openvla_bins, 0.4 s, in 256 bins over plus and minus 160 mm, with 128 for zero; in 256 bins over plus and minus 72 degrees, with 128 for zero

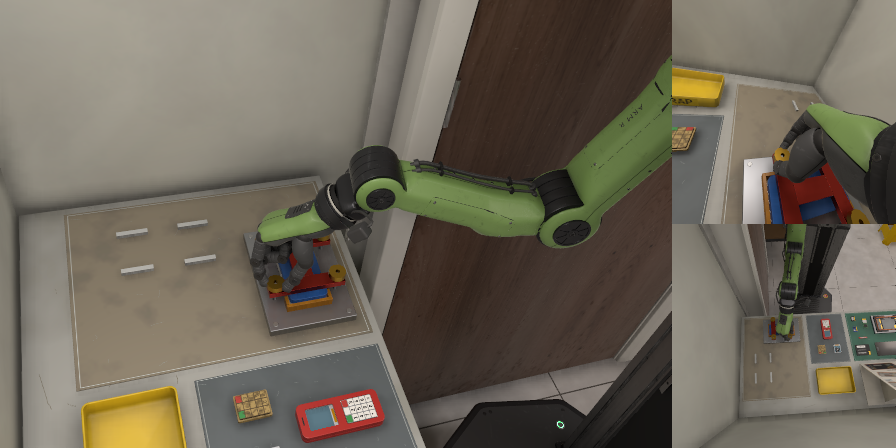R -86 83 1026, -18 83 53, -97 -25 6, 8, tips 15 31 124, 16 63 125, 7 45 63, -10 42 57. Base. Camera 1706, 11 -66 -74

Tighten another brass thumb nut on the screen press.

128 128 127 133 126 124 25 124 106 136 125 151 137 128 128 128 128 129 128 128 128 128
